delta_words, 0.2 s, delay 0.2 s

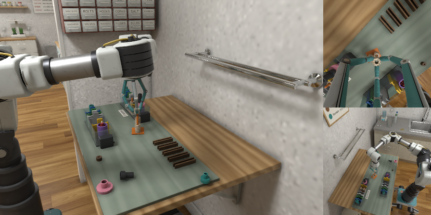R -113 422 1011, 8 100 -3, -74 4 -67, 19, tips 0 -17 199, 13 7 199, -14 7 199. Base. Camera 1332, 0 38 93, 100 0 0

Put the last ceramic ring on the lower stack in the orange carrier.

R right 3 down 8 away 1 tipaway 0 close 15t500513496i485489494m514490494 B500500500
